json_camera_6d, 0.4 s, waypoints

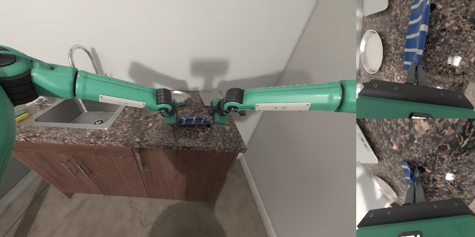R 161 1 666, -24 33 91, 2 94 -34, 2. L -10 2 661, 23 33 92, 2 94 -34, 5. Camera 1381, 0 -79 -61
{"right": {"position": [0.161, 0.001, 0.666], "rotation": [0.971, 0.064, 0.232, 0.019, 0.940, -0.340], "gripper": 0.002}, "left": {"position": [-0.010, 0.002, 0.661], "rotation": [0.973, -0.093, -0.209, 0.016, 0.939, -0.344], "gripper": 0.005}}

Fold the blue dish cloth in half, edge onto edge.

{"right": {"position": [0.161, 0.057, 0.658], "rotation": [0.970, 0.039, 0.240, 0.017, 0.973, -0.230], "gripper": 0.004}, "left": {"position": [-0.009, 0.060, 0.653], "rotation": [0.974, -0.065, -0.217, 0.014, 0.973, -0.231], "gripper": 0.004}}
